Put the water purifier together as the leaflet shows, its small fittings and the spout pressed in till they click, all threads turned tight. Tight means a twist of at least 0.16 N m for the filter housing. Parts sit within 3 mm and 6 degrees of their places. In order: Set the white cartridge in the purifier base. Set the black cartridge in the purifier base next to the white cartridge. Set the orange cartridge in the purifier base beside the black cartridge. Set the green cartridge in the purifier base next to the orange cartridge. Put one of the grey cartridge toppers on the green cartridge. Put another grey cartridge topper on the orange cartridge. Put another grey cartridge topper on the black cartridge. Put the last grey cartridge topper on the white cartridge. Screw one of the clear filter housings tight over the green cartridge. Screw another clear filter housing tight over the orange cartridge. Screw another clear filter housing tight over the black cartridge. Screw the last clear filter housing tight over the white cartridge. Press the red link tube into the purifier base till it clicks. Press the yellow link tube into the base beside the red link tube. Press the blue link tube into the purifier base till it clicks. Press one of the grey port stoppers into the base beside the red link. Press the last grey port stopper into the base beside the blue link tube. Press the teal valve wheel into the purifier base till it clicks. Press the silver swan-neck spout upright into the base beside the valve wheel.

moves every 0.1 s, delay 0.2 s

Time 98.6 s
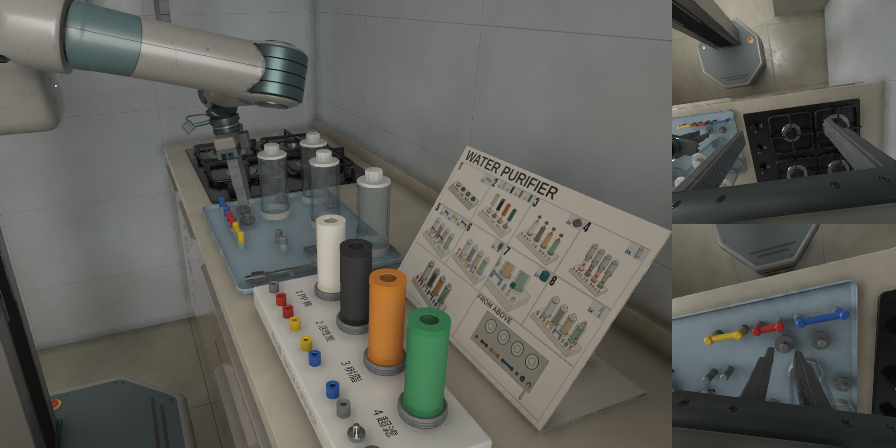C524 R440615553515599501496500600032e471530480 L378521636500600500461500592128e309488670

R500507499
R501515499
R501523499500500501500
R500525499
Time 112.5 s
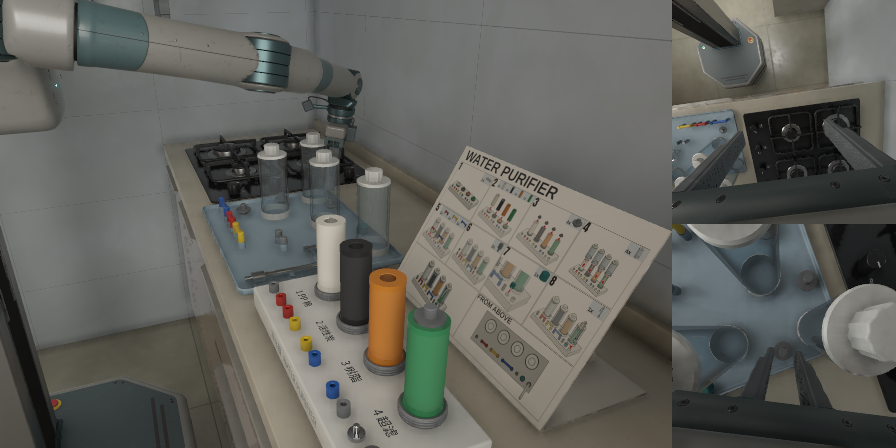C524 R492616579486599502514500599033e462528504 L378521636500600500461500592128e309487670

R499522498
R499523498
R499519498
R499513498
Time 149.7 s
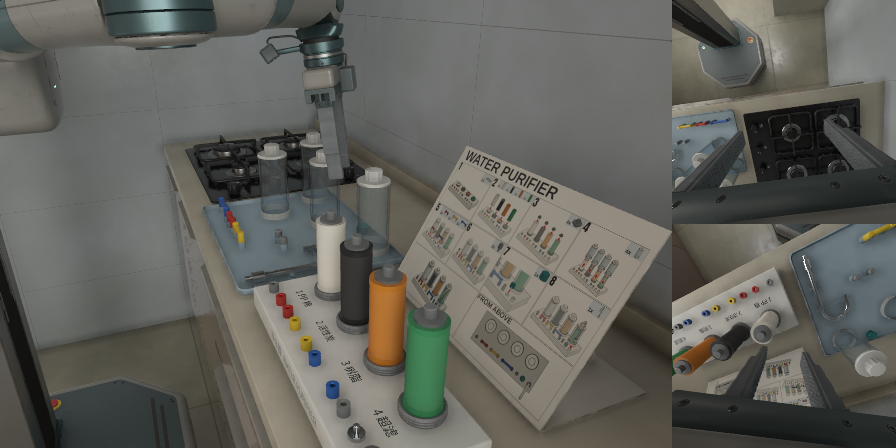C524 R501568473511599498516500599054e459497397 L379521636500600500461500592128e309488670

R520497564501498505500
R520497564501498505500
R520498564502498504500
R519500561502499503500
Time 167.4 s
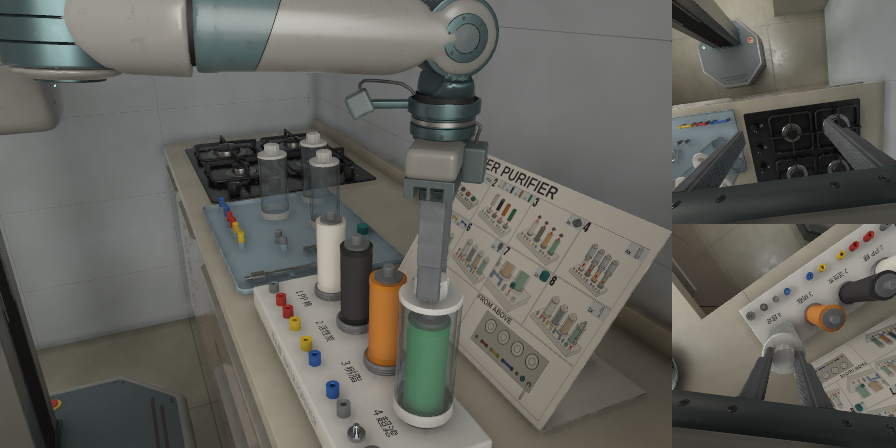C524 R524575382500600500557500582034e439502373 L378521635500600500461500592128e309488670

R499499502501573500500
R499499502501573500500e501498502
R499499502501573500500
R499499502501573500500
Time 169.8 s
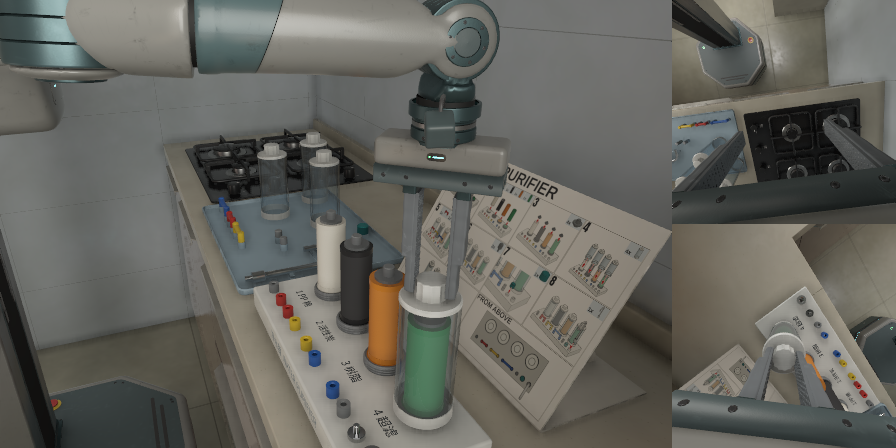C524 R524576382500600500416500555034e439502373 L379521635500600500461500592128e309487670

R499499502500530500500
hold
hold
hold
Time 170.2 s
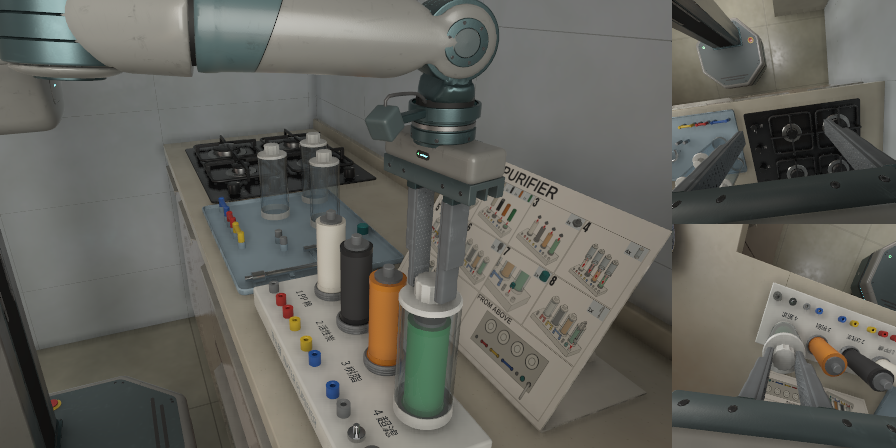C524 R524576382500600500449500586034e439502373 L378521635500600500461500592128e309487670

hold
R499499502500500500515
hold
R499498501
hold
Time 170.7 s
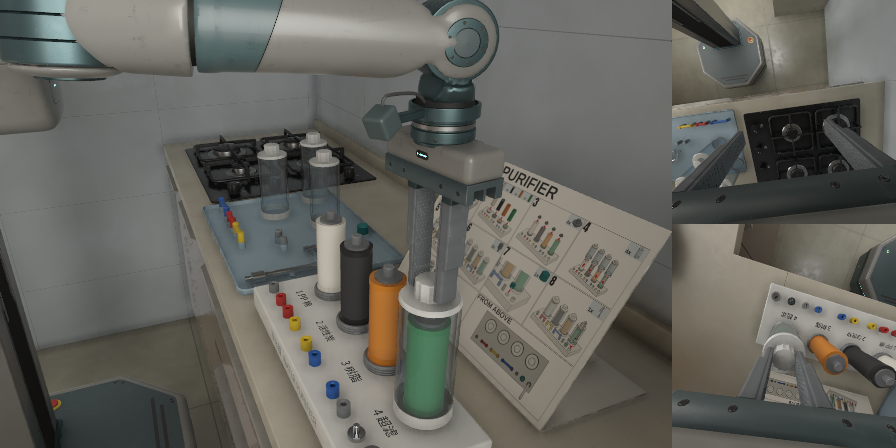C524 R524576383500600500449500586049e440502373 L378521635500600500461500592128e309487670

R499498499500488499500
R498499499500466499500
R498499500500446499500
R499499500500434500500
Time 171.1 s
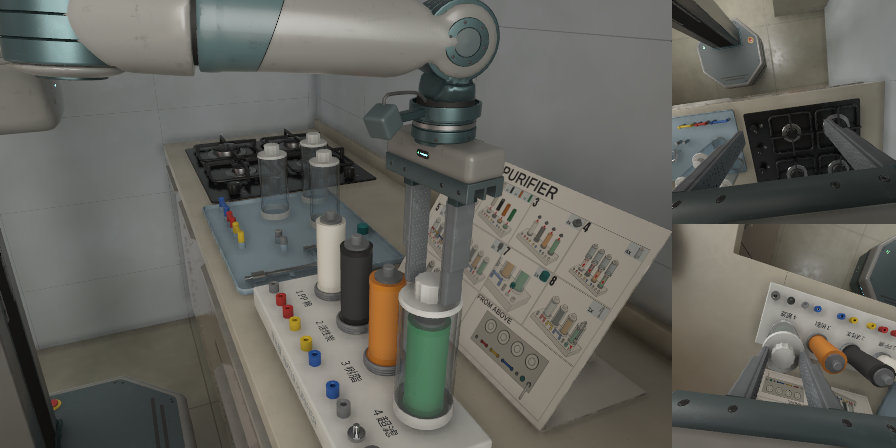C524 R524576383500600500440500580049e439502373 L378521635500600500461500592128e309487670

R499499500499429500500e502498503
R499499500499428500500
R499498501500427500500
R499498501500427500500
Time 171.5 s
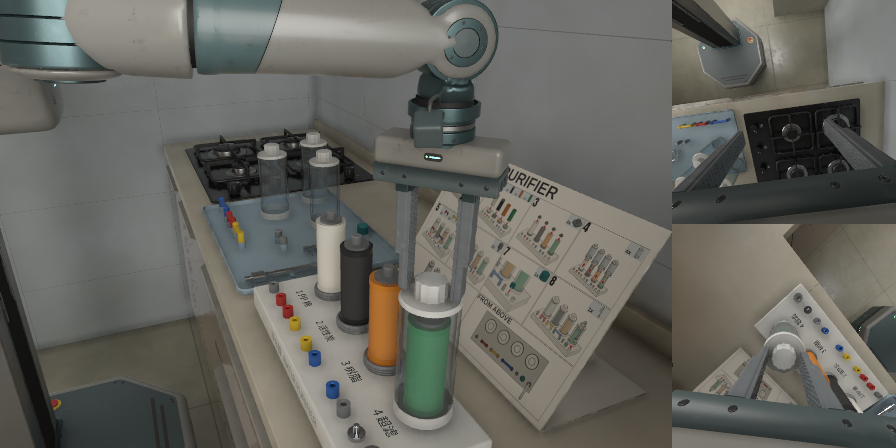C524 R524576382500600500404500528049e439502373 L378521635500600500461500592128e309488670

R498499500500427500500
R498499500500427499500
R499499500500427499500
R499499500500427499500e502498502
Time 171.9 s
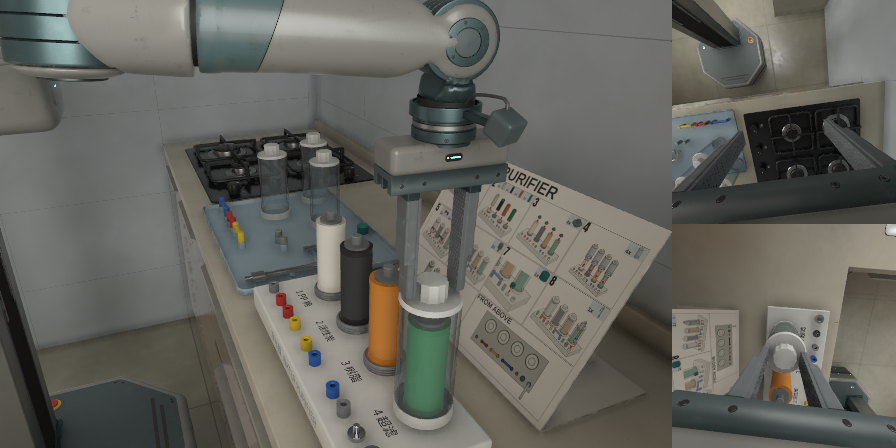C524 R524576383500600500419500442049e439503373 L379521635500600500461500592128e309488670

R499498500500427500500
R499498500500427500500
R499498500500427499500
R498499501500427499500
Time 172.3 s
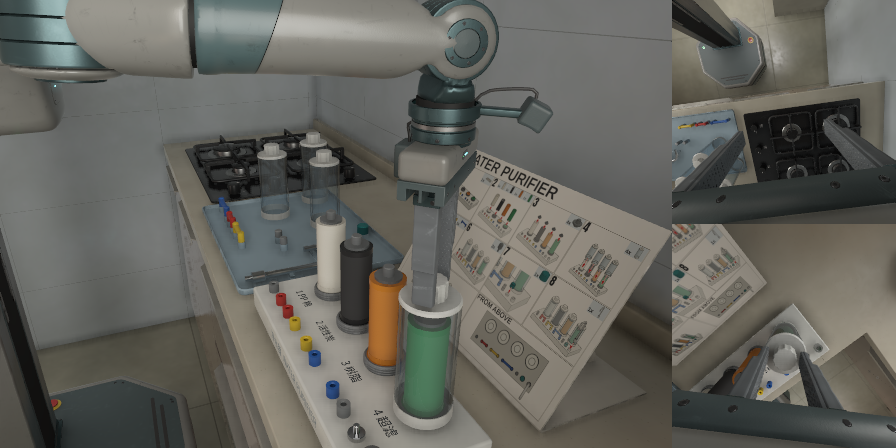C524 R524576382500600500485500401049e440502373 L378521635500600500461500592128e309488670

R498499500500427499500
R498499500499427500500
R499499500499427500500e502498503
R499498501500427500500
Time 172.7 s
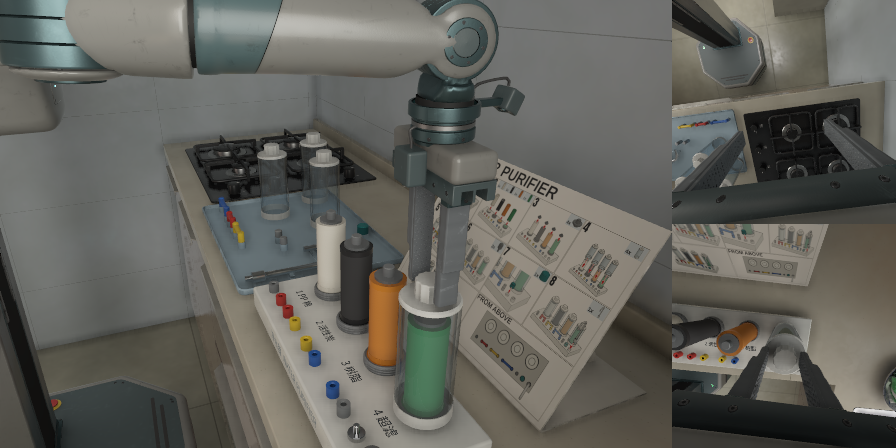C524 R524576383501600501552500415049e439503373 L378521635500600500461500592128e309488670

R499498501500427500500
R499499500500427500500
R498499500500427500500
R498499500500427500500
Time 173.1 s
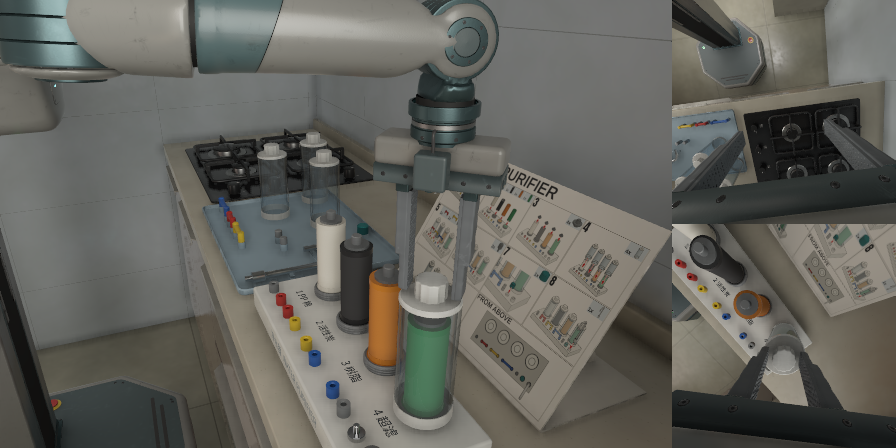C524 R524576383500600500598500478049e439503373 L379521635500600500461500592128e309488670

R499499500500427500500
R499499500500427499500e502499502
R499499500500427499500
R499498500500427499500
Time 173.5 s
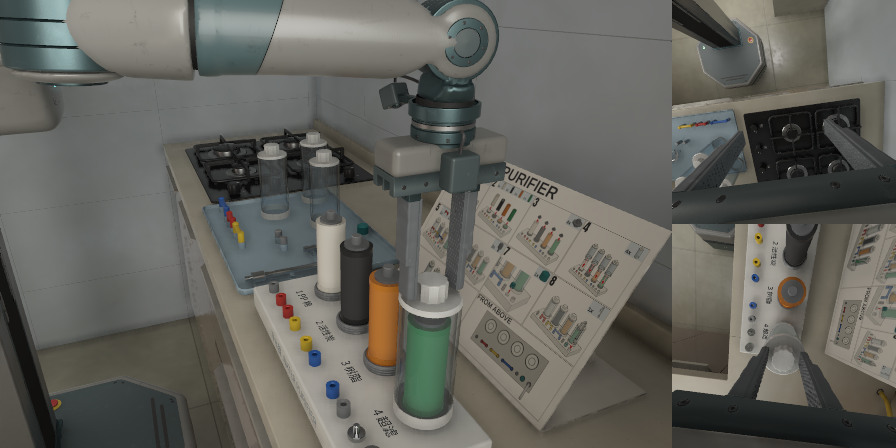C524 R524576383500600500578500563049e439503373 L378521635500600500461500592128e309488670

R498498500499439500500
R498498500499460500500
hold
hold
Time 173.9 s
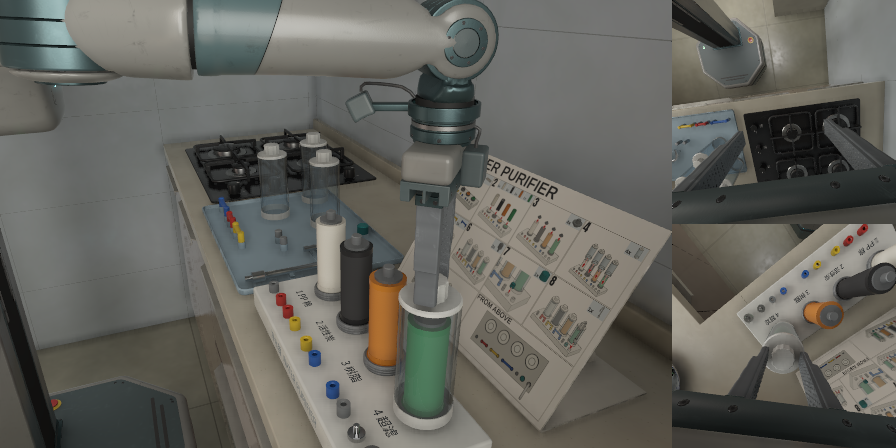C524 R524576382500600500524499597049e439503373 L378521635500600500461500592128e309488670

R499499500500499500460
R499499500500500500460
R499499500500500500460
R499499502500500500490
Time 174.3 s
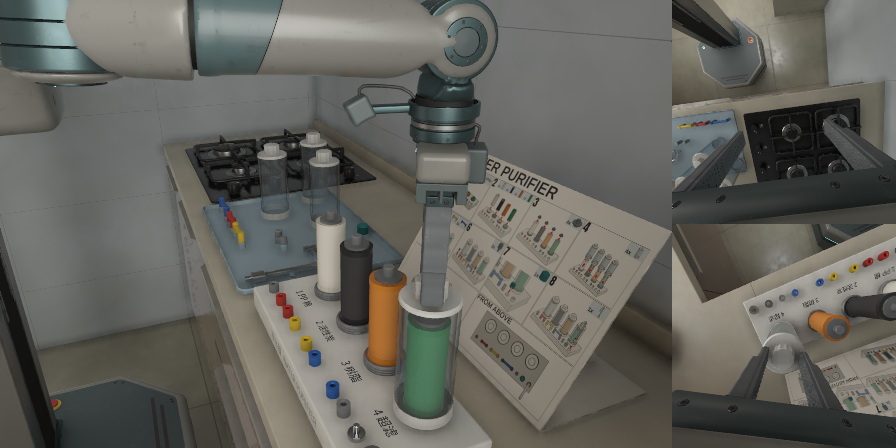C524 R524576382500600500514500599035e439503373 L379521635500600500461500592128e309488670

R499499502501512500490
R499499501501533500490
R499499501501554500500
R499499501501566500500e501498502
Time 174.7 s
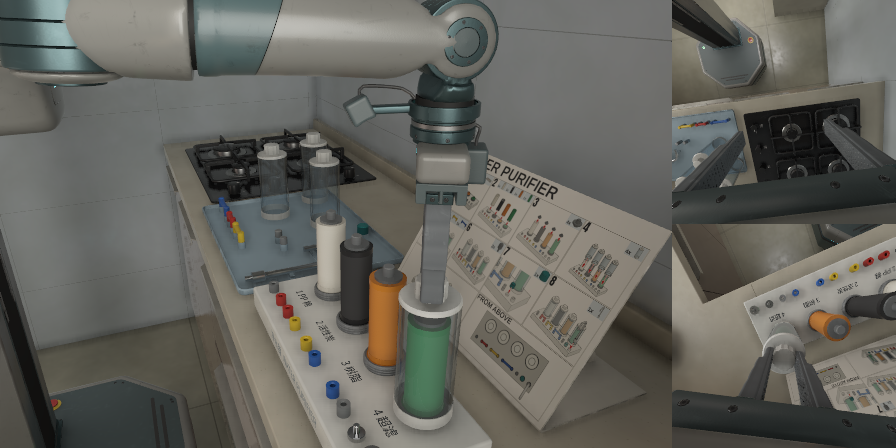C524 R524576382500600500520500598035e439503373 L378521635500600500461500592128e309488670

R499499501501571500500
R499499502501572500500
R499499502501573500500
R499499502501573500500
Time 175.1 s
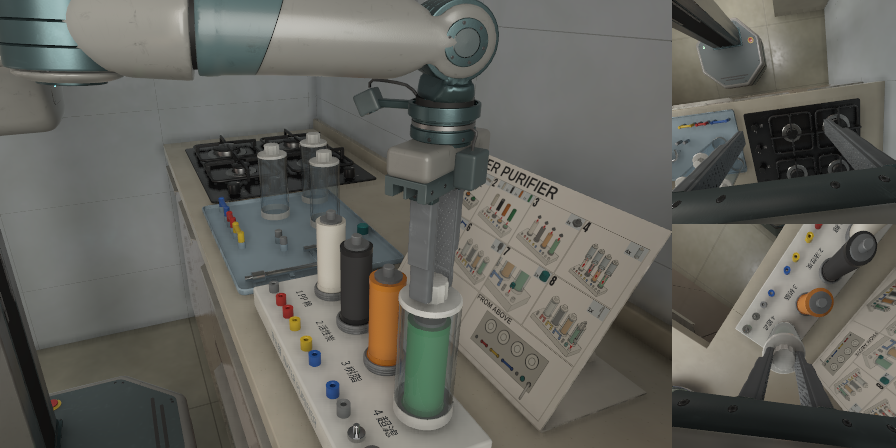C524 R524576382500600500578500563035e439503373 L378521635500600500461500592128e309488670

R499499502501573499500e501498501
R499499502501573499500
R499499502501573499500
R499499502501573499500
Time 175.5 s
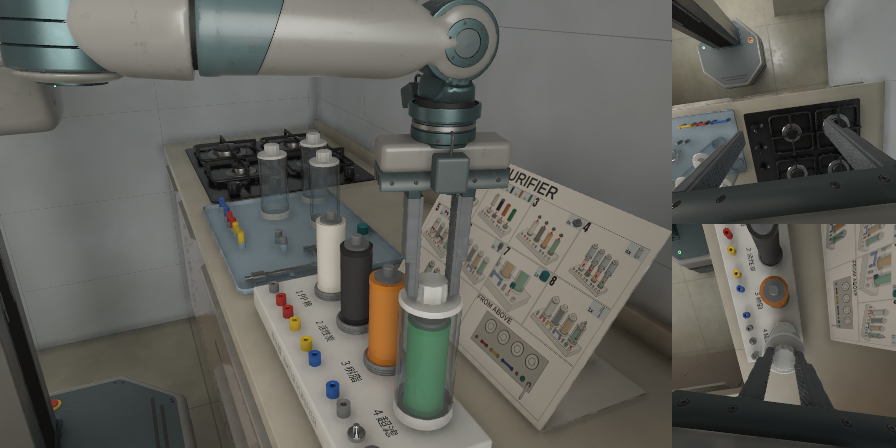C524 R524576382500600500599500488035e440503373 L379521635500600500461500592128e309488670

R499499502501573499500
R499499502501573499500
R499499502500573499500
R499499502500573499500e501498501
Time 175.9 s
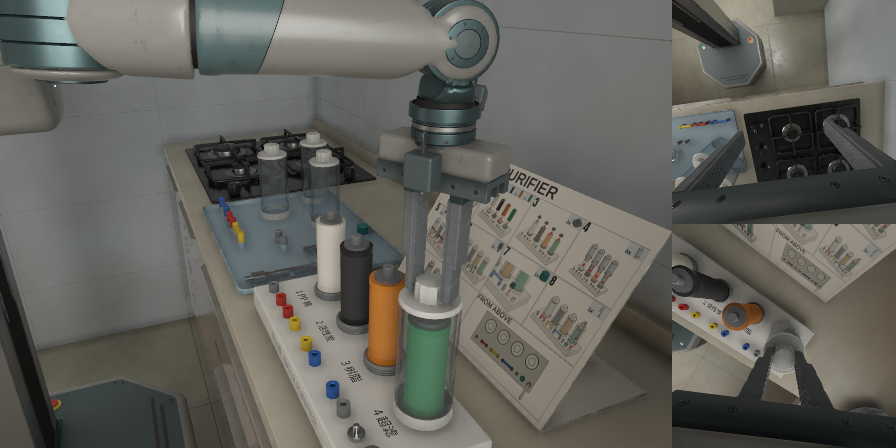C524 R524576382500600500560500420035e440503373 L379521635500600500461500592128e309488670

R499499502500572499500
R499499502500572499500
R499499502500573499500
R499499502500573500500
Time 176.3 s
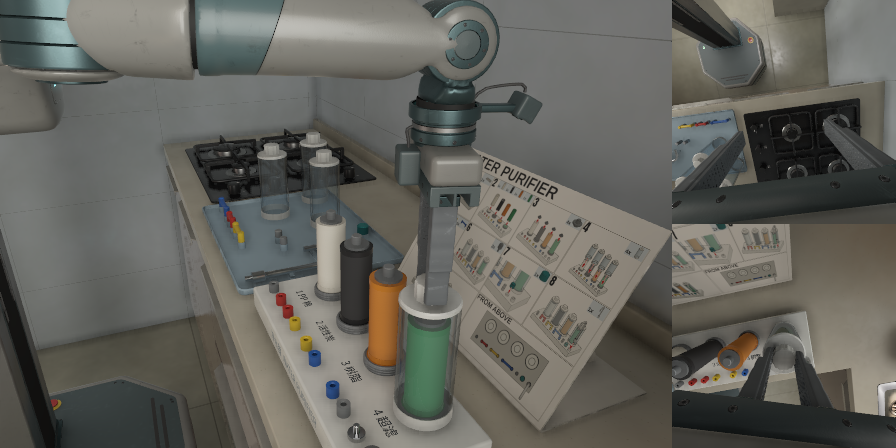C524 R524576382500600500475500403035e440502373 L379521635500600500461500592128e309487670

R499499502500573500500
R499499502500573500500e501498501 Le501501500
R499499502500573500500
R499499502500573500500
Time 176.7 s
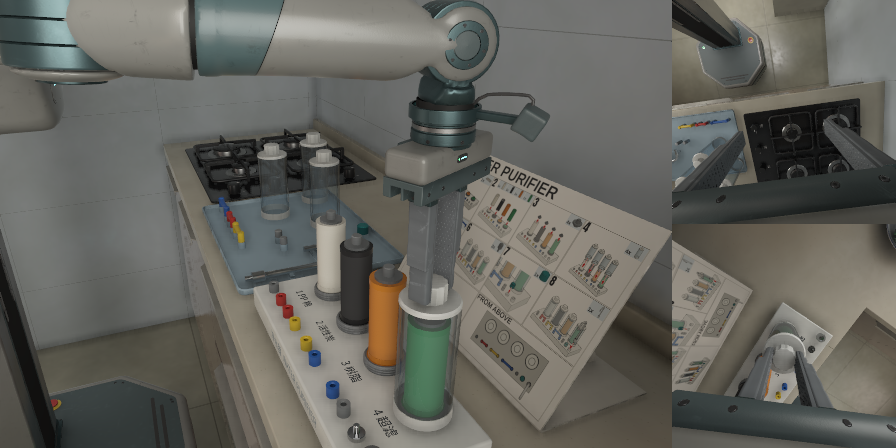C524 R524577382500600500413500450035e439503373 L378521635500600500461500592128e309487670

R499499502500573500500
R499499502500573500500
R499499502500573500500e501498502
R499499502500573500500
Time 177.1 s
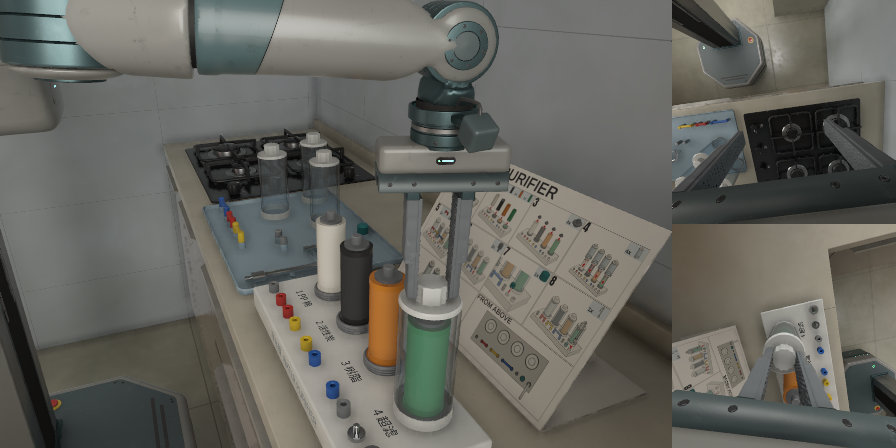C524 R524577382500600500402500518035e439502373 L379521635500600500461500592128e309487670

R499499502500561500500
R499499502500539500500
R499499502500519500500
hold
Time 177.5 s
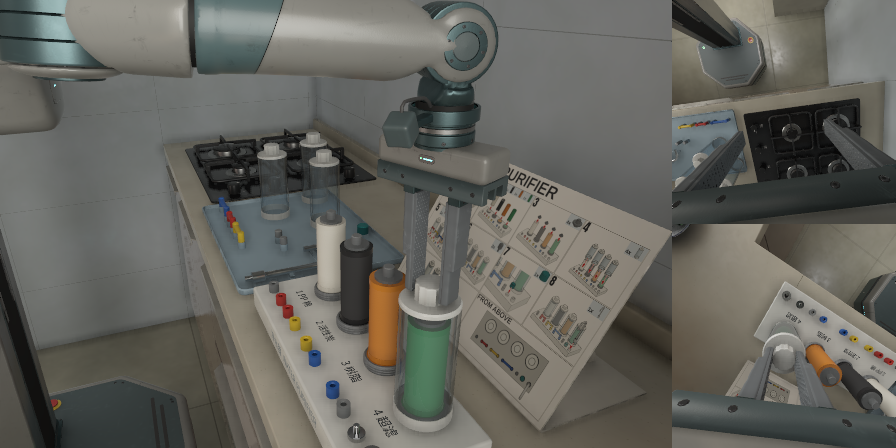C524 R524577382500600500444500583035e439502373 L378521635500600500461500592128e309487670

hold
hold
R499499502500500500515
hold
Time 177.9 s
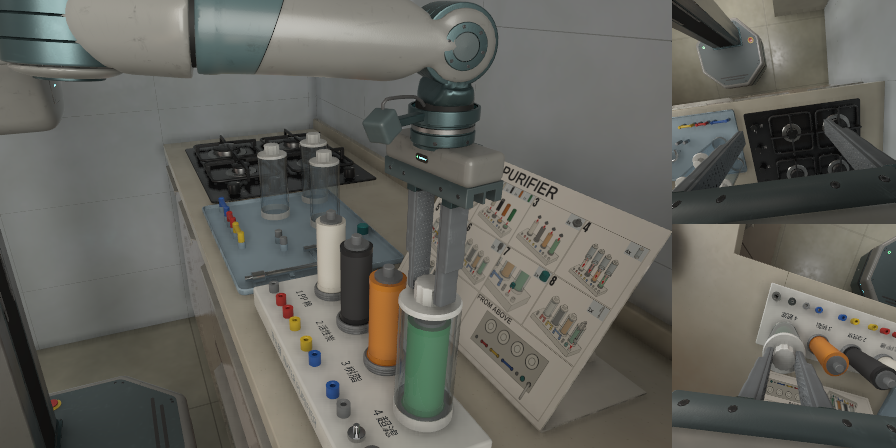C524 R524577382500600500449500586035e439502373 L378521635500600500461500592128e309487670

hold
hold
R498498499500496500500
R498498499500477500500
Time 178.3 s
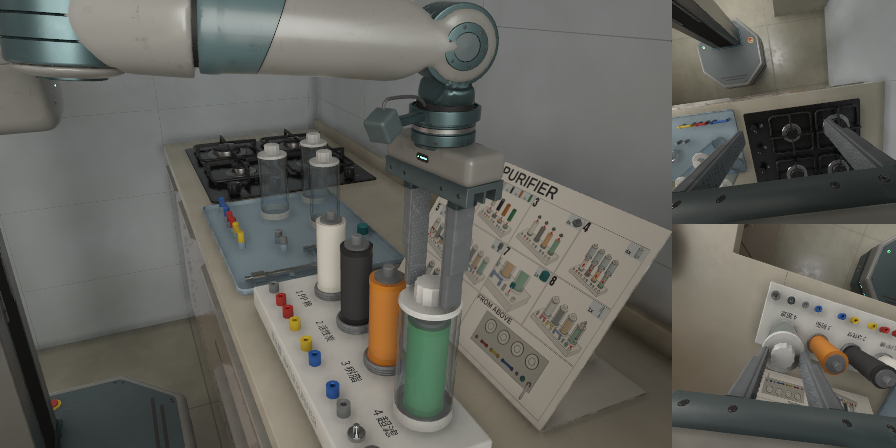C524 R524577383500600500449500586050e440502373 L379521635500600500461500592128e308487670

R499499500500456499500
R499499500500439499500
R499499500500431499500
R499499500500428500500e502498502 Le502500500
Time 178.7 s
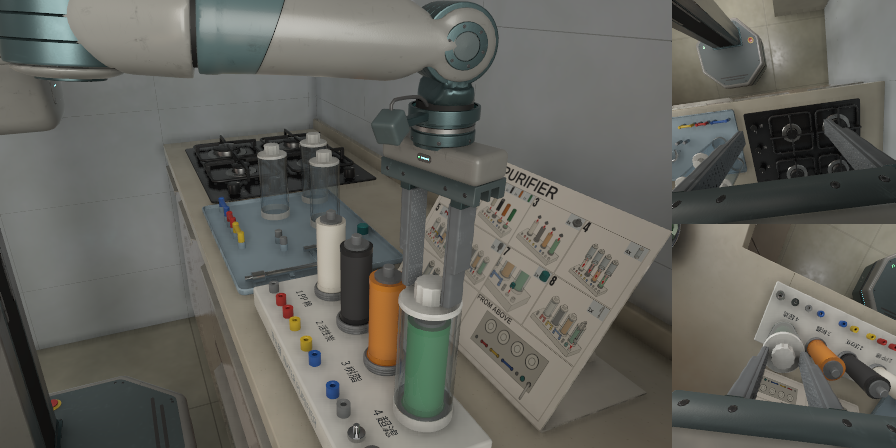C524 R524577383500600500427500569050e439502373 L378521635500600500461500592128e309487670

R498499500500428500500
R499498500500427500500
R499498500499427500500
R499498500499427499500
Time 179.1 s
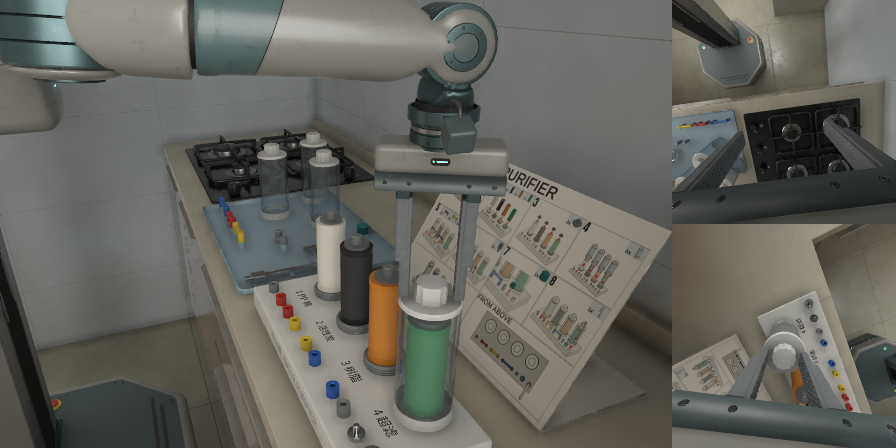C524 R524577383500600501400500498050e439502373 L379521635500600500461500592128e309487670

R499499501500427499500
R499499500500427500500
R498499500500427500500e502499502
R499499500500427500500
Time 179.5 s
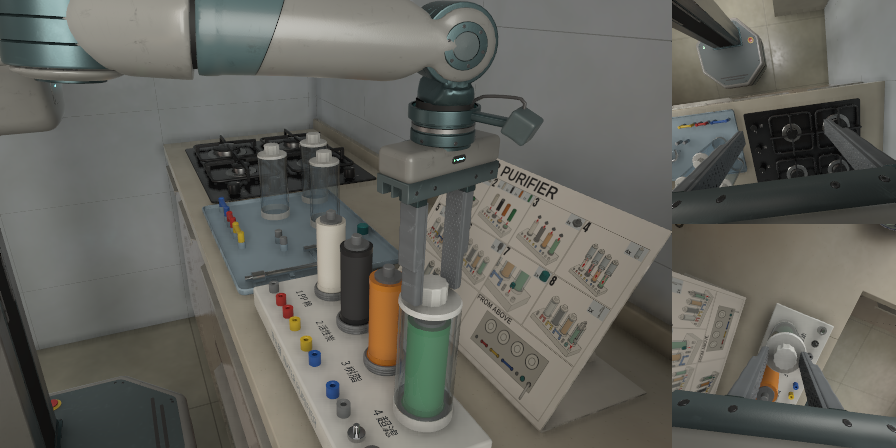C524 R524577383500600500432501427050e439503373 L379521635500600500461500592128e309487670

R499498501500427499500
R499499501500427499500
R499498500500427499500
R498499500500428500500
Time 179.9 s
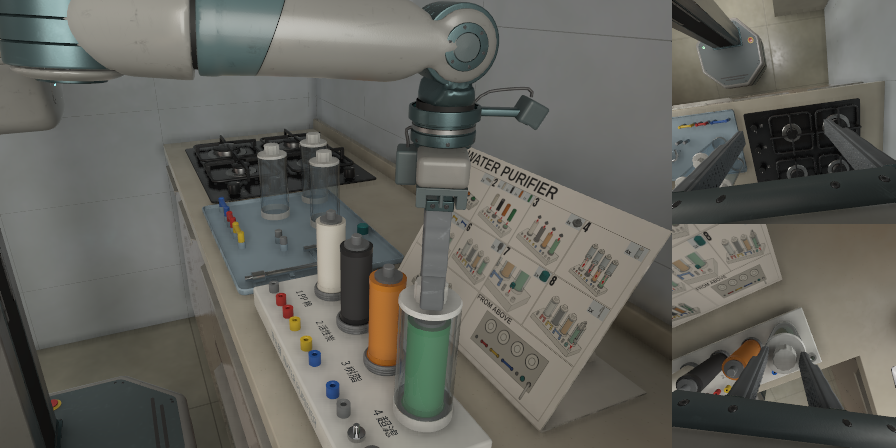C524 R524577383500600500505500400050e439503373 L379521635500600500461500592128e308487670

R498499500499428500500e502498502 Le501500500
R499499500499427500500
R499498501500427500500
R499498500500427500500
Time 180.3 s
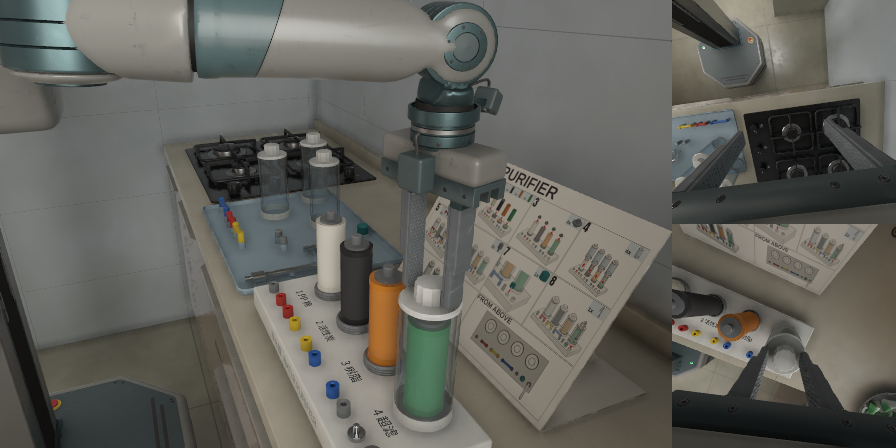C524 R524577383500600500581500442050e439503373 L379521635500600500461500592128e308487670

R498499500500427500500
R498499500500427500500
R499499500500431500500
R499499500500450500500
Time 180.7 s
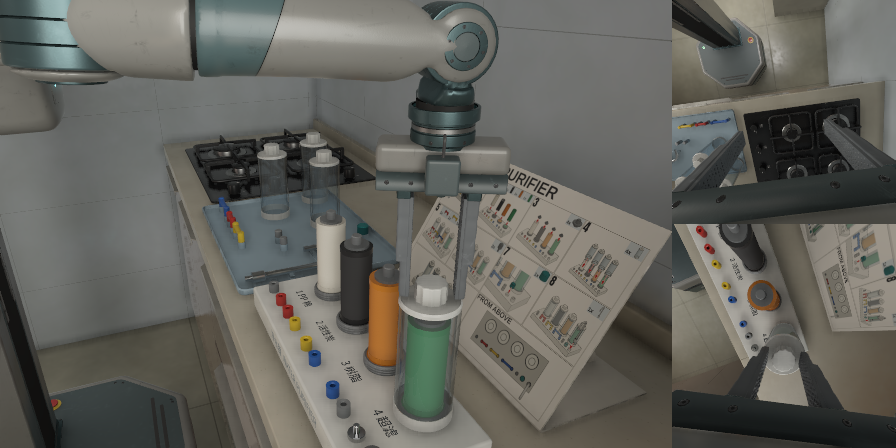C524 R524577383500600500600500508050e439503373 L379521635500600500461500592128e308487670

R499499500500471500500
hold
R498498501500496500460
R498498501500499500460
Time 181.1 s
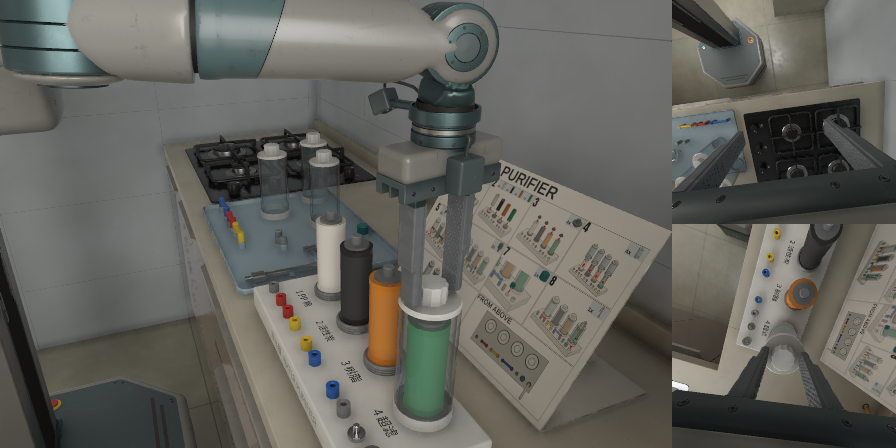C524 R524577382500600500582500557050e439504373 L379521635500600500461500592128e308487670

R498498500500500499460
R500498501500500499490
R500498501500504499490
R499498501500521499490e502497502
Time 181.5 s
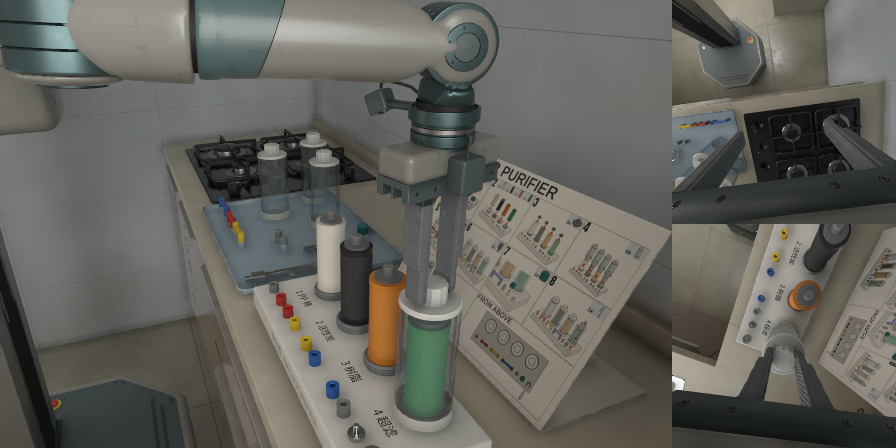C524 R524577382500600500581500559034e439504373 L379521635500600500461500592128e308487670

R499499501500542499500
R499499501500558499500
R499499501500566499500
R499499501500568500500
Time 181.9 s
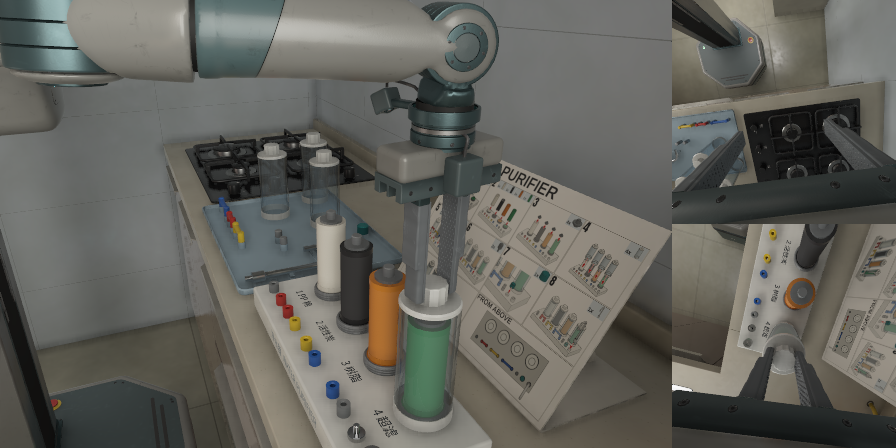C524 R524577382500600500596500528034e439503373 L379521635500600500461500592128e309487670

R499499501500569500500
R499499501500570500500e501497502
R499499501500570500500
R499499501500570500500
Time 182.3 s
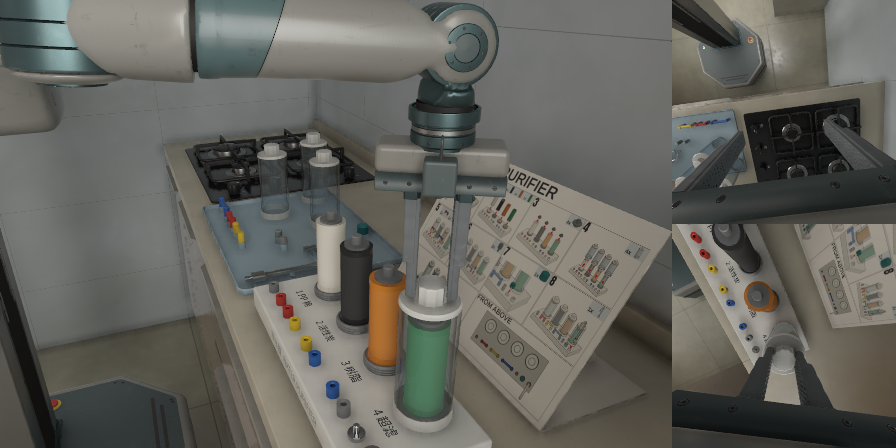C524 R524577382500600500589500454034e439503373 L379521635500600500461500592128e309487670

R498499501500569500500
R498499501500569500500
R498499501500566500500
R498499501500549500500
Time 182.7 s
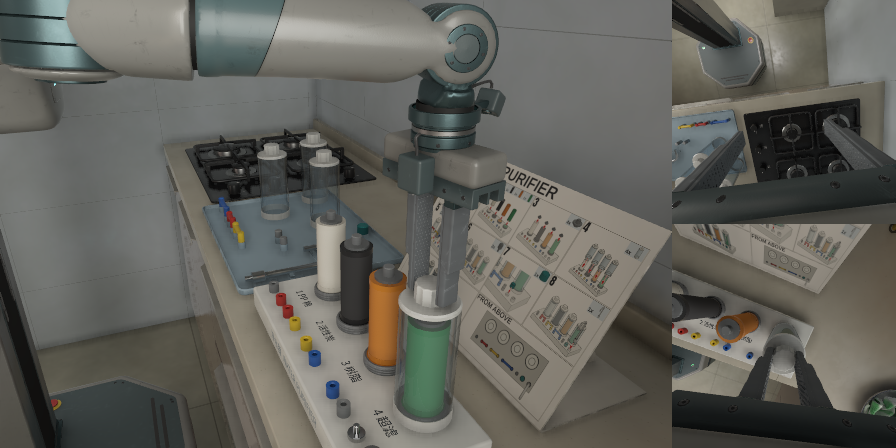C524 R524577382500600500533500406034e439503373 L379521635500600500461500592128e308487670

hold
hold
R498498502500505500500
hold
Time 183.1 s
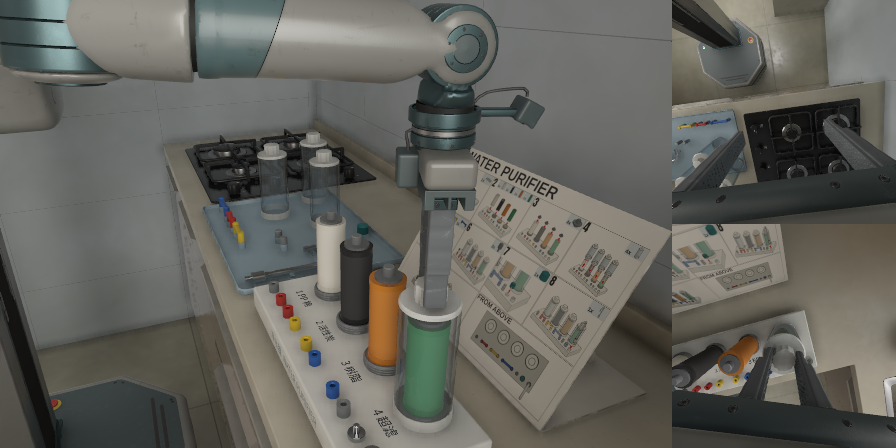C524 R525577382501600500494500400034e439503373 L379521635500600500461500592128e308487670

hold
hold
R498498502501504500515
hold
hold
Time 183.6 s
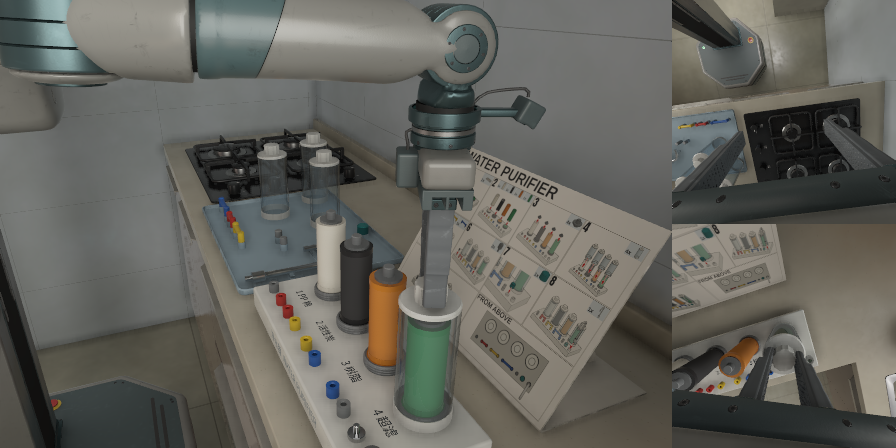C524 R524577383500600500493500400049e439503373 L379521635500600500461500592128e308487670

hold
hold
hold
hold
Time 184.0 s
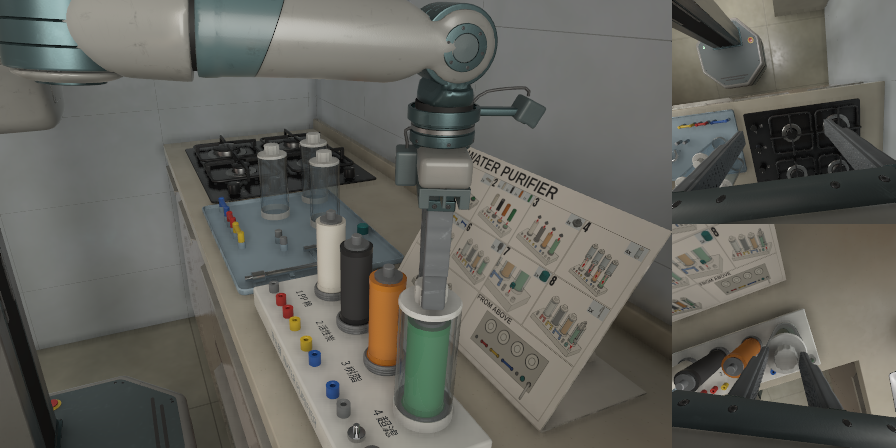C524 R524577383500600501491501400049e439503373 L378521635500600500461500592128e308487670

R498488500e501503501 Le503504500
R498477502499499500500
R497465506499496500500
R496459513500493500505
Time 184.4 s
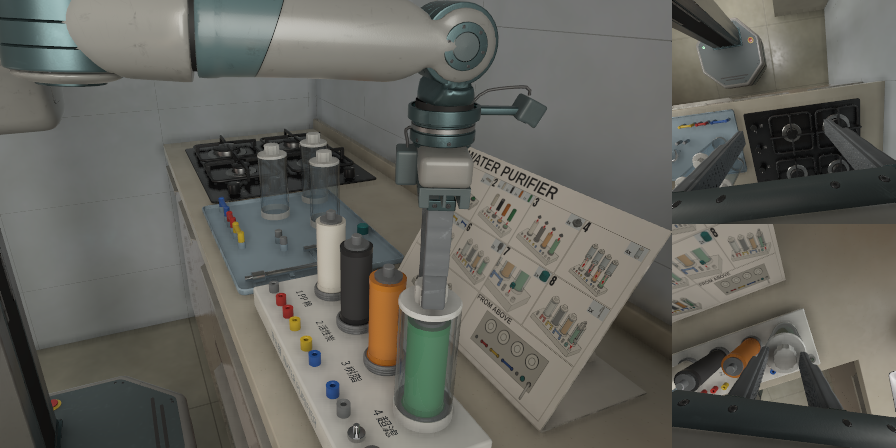C524 R524574383500600500491501400049e439503373 L379521635500600500461500592128e309488670

R493465525500490500500
R490474539500489500500
R488486553500487500500
R486494562500486500500
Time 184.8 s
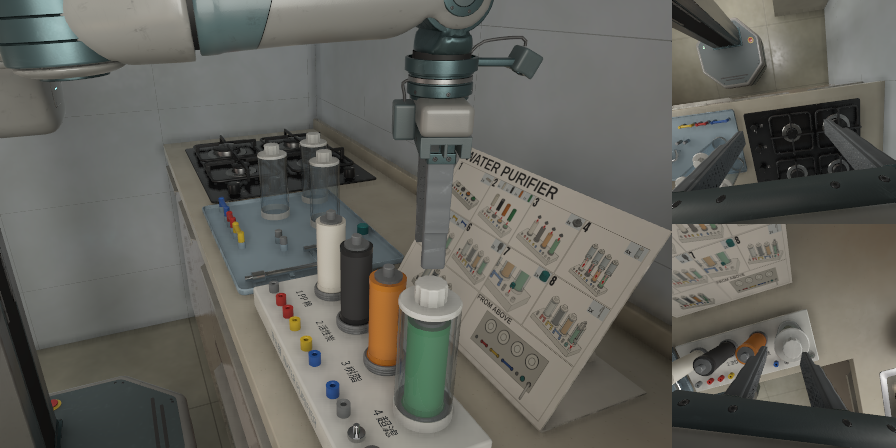C524 R522563391501600500501500400054e439501373 L378521635500600500461500592128e309488670

R485498567500485501500
R484500570500485501500e513496512
R484500571500485501500e514493514
R484501571501485500500e518495517
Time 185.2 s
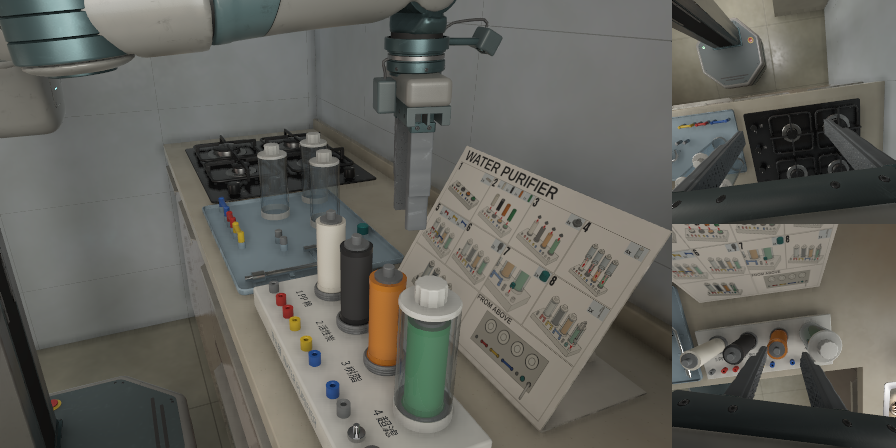C524 R518563412500600500517499402054e441501375 L379521635500600500461500592128e309488670

R483501570501485500500e518496518
R484501570501485500500
R484501570500485500500
R484501570500485501500
